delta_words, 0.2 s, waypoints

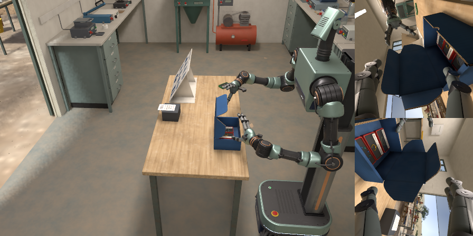R 270 956 1629, -59 16 -79, -1 -98 -19, 126, tips 0 -84 141, 12 74 147, -12 74 147. L 304 1003 1366, -41 5 91, -22 96 -16, 126, tips 0 72 147, 12 -74 146, -12 -75 146. Base. Camera 1955, -2 56 83, 100 4 0

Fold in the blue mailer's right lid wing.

R left 47 up 9 away 28 tipright 1t500508504i500499500m500500500 L left 1 down 8 near 1 tipright 1t500516492i500499500m500500500 B500500500
